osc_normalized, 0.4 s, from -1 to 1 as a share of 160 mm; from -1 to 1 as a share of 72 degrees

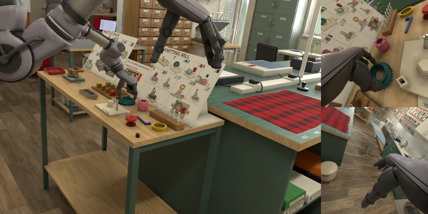R 429 -279 389, 1 0 -100, 100 -1 1, 96, tips 15 -12 123, 26 105 124, 5 106 125, -16 106 122, -40 102 103. L 350 547 26, 0 1 -100, -97 25 1, 35, tips 14 -11 125, 23 -79 126, 5 -44 69, -11 -40 61, -27 -38 56. Base. Camera 302 -865 496, 14 93 -33, 99 -12 9

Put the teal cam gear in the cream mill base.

[0.000, 0.000, 0.000, 0.000, 0.000, 0.000, -1.00, 0.000, 0.000, 0.000, 0.000, 0.000, 0.000, 0.000, 0.000, 0.000, 0.000, 0.000, 0.000, 0.000, 0.000, 0.000, 0.000, -0.001, 0.067, 0.000, 0.000, 0.000, 0.58, 0.000, 0.000, 0.000, 0.000, 0.000, 0.000, 0.000, -0.001, -0.026, 0.000, -0.003, -0.020, 0.000, -0.003, -0.010, 0.000, 0.000, 0.000]
